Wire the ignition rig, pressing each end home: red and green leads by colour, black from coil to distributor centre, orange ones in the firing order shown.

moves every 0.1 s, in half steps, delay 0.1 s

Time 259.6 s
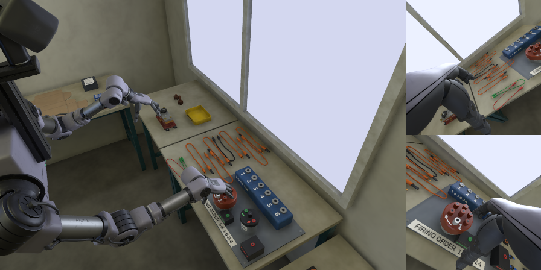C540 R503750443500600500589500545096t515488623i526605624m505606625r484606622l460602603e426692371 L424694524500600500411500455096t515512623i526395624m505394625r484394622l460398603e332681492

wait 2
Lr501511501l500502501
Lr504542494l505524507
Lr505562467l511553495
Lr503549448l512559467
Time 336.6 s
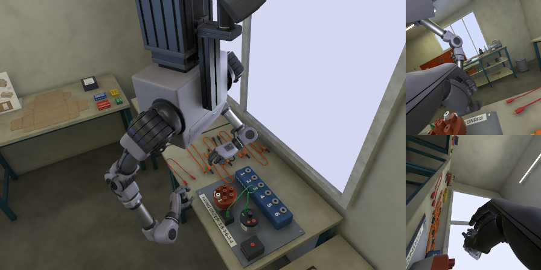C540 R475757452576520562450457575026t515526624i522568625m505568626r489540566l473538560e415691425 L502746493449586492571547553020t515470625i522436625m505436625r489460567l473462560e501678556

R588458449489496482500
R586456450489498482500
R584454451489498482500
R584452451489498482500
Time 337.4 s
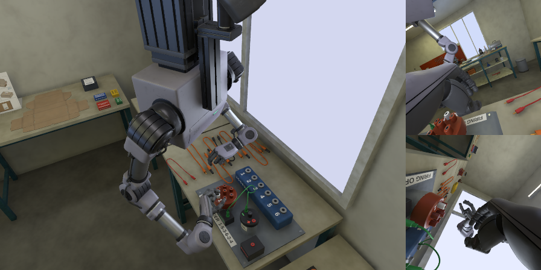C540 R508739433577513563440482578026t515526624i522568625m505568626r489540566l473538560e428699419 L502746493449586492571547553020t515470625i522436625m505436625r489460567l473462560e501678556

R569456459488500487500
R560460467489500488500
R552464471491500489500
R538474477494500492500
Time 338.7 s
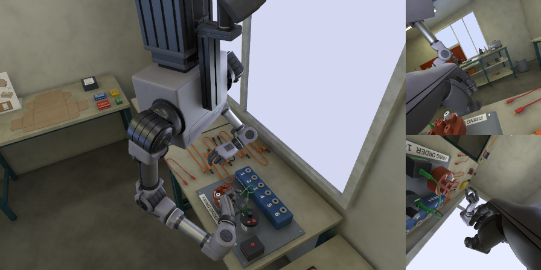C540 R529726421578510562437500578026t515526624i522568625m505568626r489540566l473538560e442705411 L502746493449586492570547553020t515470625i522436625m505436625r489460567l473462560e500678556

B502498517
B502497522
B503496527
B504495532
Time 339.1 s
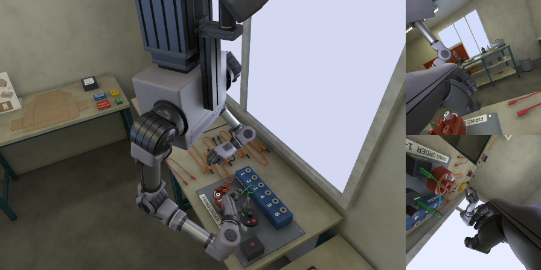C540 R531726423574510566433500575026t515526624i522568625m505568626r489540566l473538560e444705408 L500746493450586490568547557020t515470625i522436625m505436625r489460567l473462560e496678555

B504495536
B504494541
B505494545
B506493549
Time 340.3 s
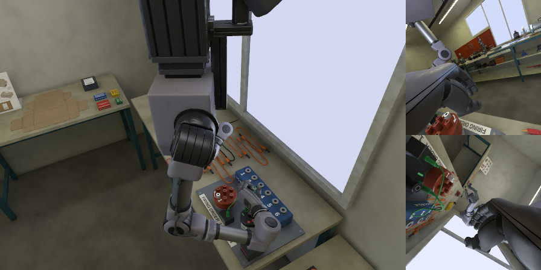C540 R542726436537510592407500537026t515526624i522568625m505568626r489540566l473538560e470705386 L484746485460586468535547581020t515470625i522436625m505436625r489460567l473462560e454678540

B510489580
B510488584
B510488586
B510488588
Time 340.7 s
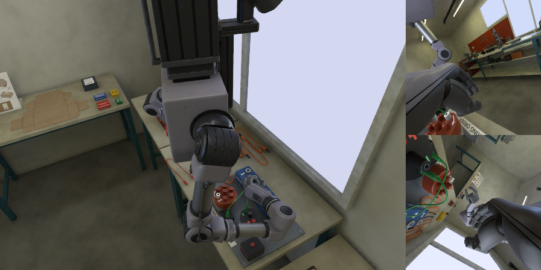C540 R546726445515510598401500515026t515526624i522568625m505568626r489540566l473538560e487705379 L477746479468586460516547587020t515470625i522436625m505436625r489460567l473462560e436678526

B510488588
B511487591
B511487590
B511487593
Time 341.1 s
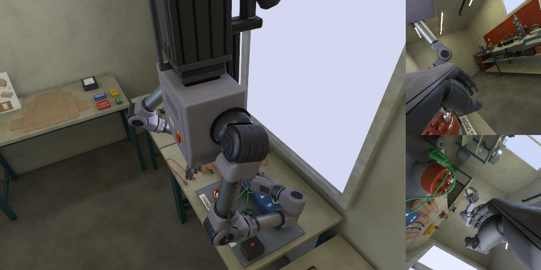C540 R547726454490510599401500490026t515526624i522568625m505568626r489540566l473538560e506705376 L472746470479586453493547588020t515470625i522436625m505436625r489460567l473462560e420678506

B511487592
B511487594
B511487594
B511487594
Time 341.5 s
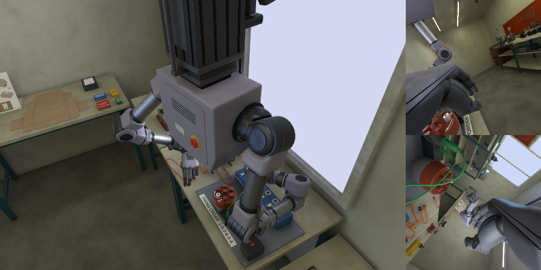C540 R545726465464510593407500464026t515526624i522568625m505568626r489540566l473538560e526705378 L469746461492586449470547583020t515470625i522436625m505436625r489460567l473462560e410678481

B511487592
B511487591
B511488590
B510488588
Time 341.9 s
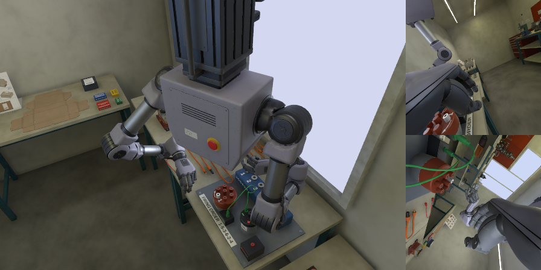C540 R541726474441510580419500441026t515526624i522568625m505568626r489540566l473538560e546705386 L469746450506586449450547573020t515470625i522436625m505436625r489460567l473462560e406678454

B510488586
B510488586
B510488583
B509489582
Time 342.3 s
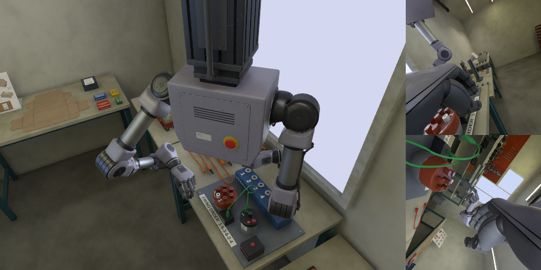C540 R535726482423510564436500423026t515526624i522568625m505568626r489540566l473538560e561705397 L471746441518586452434547558020t515470625i522436625m505436625r489460567l473462560e409678430

B509489579
B509489577
B509489572
B508490568
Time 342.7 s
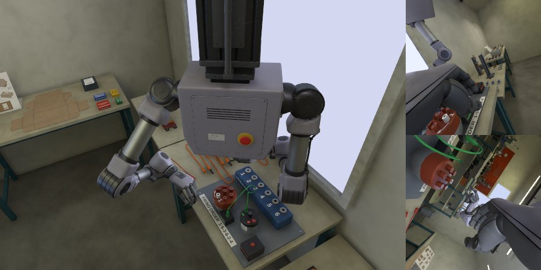C540 R529726487412510547453500412026t515526624i522568625m505568626r489540566l473538560e573705411 L474746434527586456423547544020t515470625i522436625m505436625r489460567l473462560e417678408

B507491565
B507492563
B507492558
B506492553
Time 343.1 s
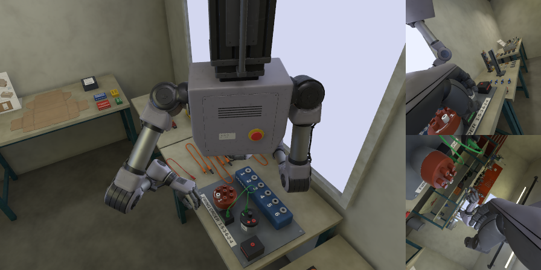C540 R522726490405510528472500404026t515526624i522568625m505568626r489540566l473538560e580705424 L479746427536586463416547527020t515470625i522436625m505436625r489460567l473462560e427678392

B505493550
B505494546
B505494541
B504494536
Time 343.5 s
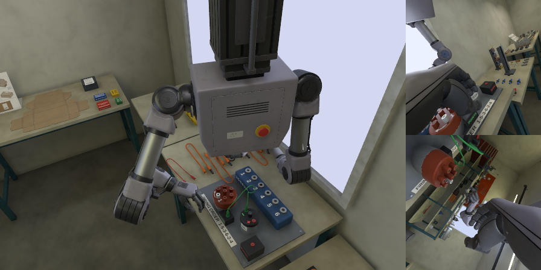C540 R517726492402510514486500401026t515526624i522568625m505568626r489540566l473538560e583705435 L483746424540586468413547515020t515470625i522436625m505436625r489460567l473462560e437678381

B503495531
B503496527
B503497522
B502498518
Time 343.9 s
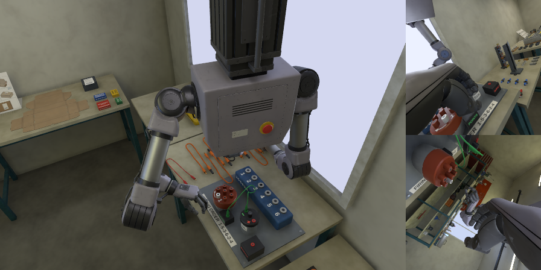C540 R514726493401510506494500400026t515526624i522568625m505568626r489540566l473538560e585705442 L486746422543586472412547508020t515470625i522436625m505436625r489460567l473462560e444678375

B501498512
B500499507
hold
hold
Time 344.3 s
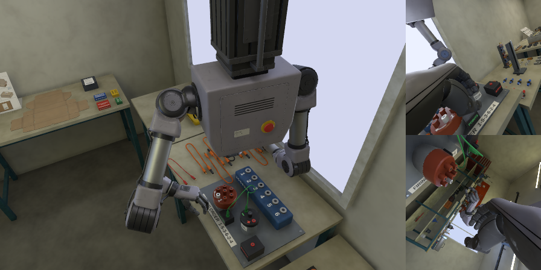C540 R513726493401510503497500400026t515526624i522568625m505568626r489540566l473538560e585705445 L487746421544586473412547505020t515470625i522436625m505436625r489460567l473462560e447678372

hold
hold
L496508520500496503500
L495516543502492507500
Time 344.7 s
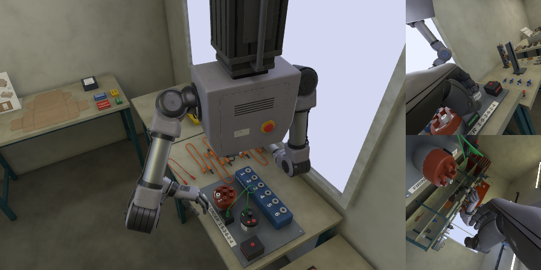C540 R513726493401510503497500400026t515526624i522568625m505568626r489540566l473538560e585705445 L487746421544586473412547505020t515470625i522436625m505436625r489460567l473462560e447678372

L491524569504486511500
L488530582504482514500
L485534595503478515500
L485536600501478517500
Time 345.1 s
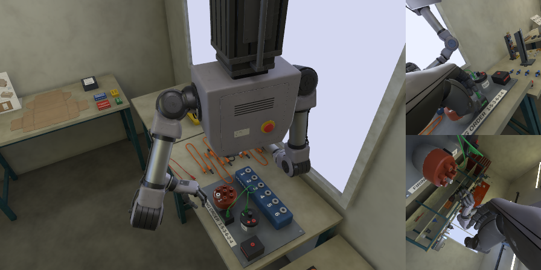C540 R513726493401510503497500400026t515526624i522568625m505568626r489540566l473538560e585705445 L485751433540589478409541498020t515470625i522436625m505436625r489460567l473462560e448684378

L484534605501476517500
L482534603501476517500
L481532605501476517500
L482532603501478517500
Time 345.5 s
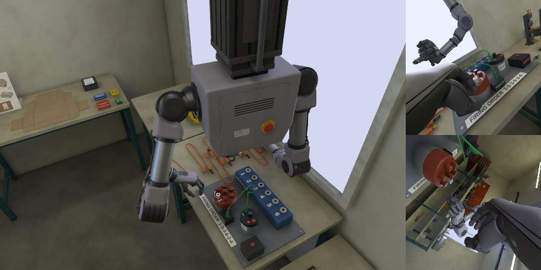C540 R513726493401510503497500400026t515526624i522568625m505568626r489540566l473538560e585705445 L480759457532594485406529481020t515470625i522436625m505436625r489460567l473462560e451693389

L481530605503476515500
L481528605503476515500
L480526604501476517500
L480524607500476516500
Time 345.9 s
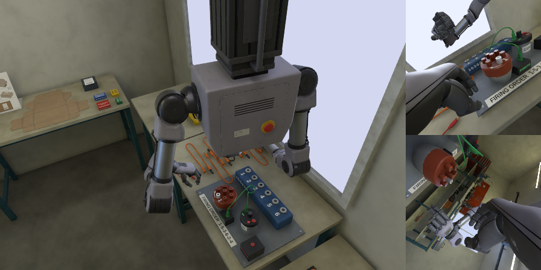C540 R513726493401510503497500400026t515526624i522568625m505568626r489540566l473538560e585705445 L476765478524597490408519466020t515470625i522436625m505436625r489460567l473462560e452700403

L478522605501476514500
L477520604503476515500
L473520598501476517500
L474520588501476517500
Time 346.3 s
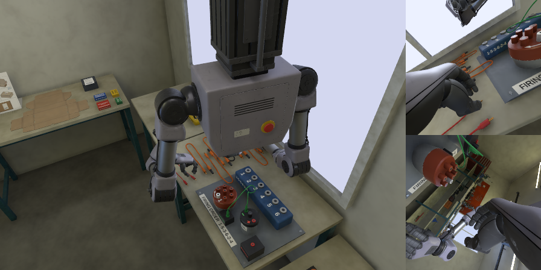C540 R513726493401510503497500400026t515526624i522568625m505568626r489540566l473538560e585705445 L471770500515599493414509450020t515470625i522436625m505436625r489460567l473462560e454704418

L480522570500478513500
L487524549498480511500
L495524527496484507500
L499520510496490505500
